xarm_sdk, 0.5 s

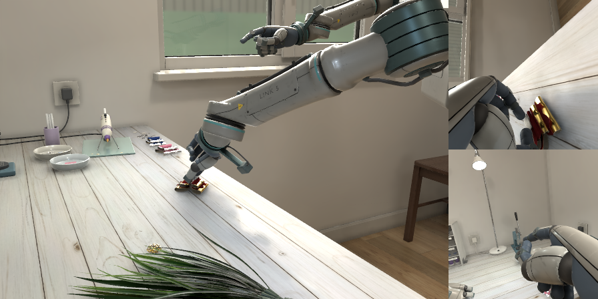R 537 -97 1040, 20 78 -59, 95 -1 31, 0, tips 33 78 95, 29 110 115, 5 29 74, -8 26 68, -19 28 65. L 654 201 777, 65 -6 -75, 8 100 -1, 1, tips 17 -29 105, 19 -57 104, 7 -34 79, -8 -30 72, -17 -31 63. Camera 379 1056 1080, 22 -94 -26, -97 -23 0
right.set_servo_cartesian([537.1, -97.0, 1039.5, 152.5, -48.1, 110.4])
right.set_gripper_position(0)
right.move_thumb(33.1, 78.3, 94.8)
right.move_index(28.9, 109.9, 115.4)
right.move_middle(5.4, 28.7, 74.2)
right.move_ring(-8.1, 26.2, 68.0)
right.move_little(-19.1, 28.4, 64.6)
left.set_servo_cartesian([653.9, 200.6, 776.9, -179.0, 41.0, 176.0])
left.set_gripper_position(13)
left.move_thumb(17.4, -28.9, 104.7)
left.move_index(19.4, -56.8, 103.7)
left.move_middle(6.7, -33.8, 78.8)
left.move_ring(-8.3, -30.0, 71.7)
left.move_little(-16.9, -31.2, 63.3)

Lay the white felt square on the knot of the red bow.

right.set_servo_cartesian([537.0, -97.0, 1039.5, 152.5, -48.2, 110.4])
right.move_thumb(32.8, 77.6, 94.7)
right.move_index(29.0, 110.7, 115.5)
right.move_middle(5.3, 29.2, 74.4)
right.move_ring(-8.5, 26.4, 67.9)
right.move_little(-18.2, 28.6, 64.2)
left.set_servo_cartesian([654.3, 200.4, 774.6, -179.0, 41.0, 175.5])
left.set_gripper_position(1)
left.move_thumb(17.2, -30.1, 103.8)
left.move_index(20.0, -53.2, 101.7)
left.move_middle(6.7, -33.9, 79.0)
left.move_ring(-8.4, -29.9, 69.9)
left.move_little(-16.3, -31.4, 64.1)
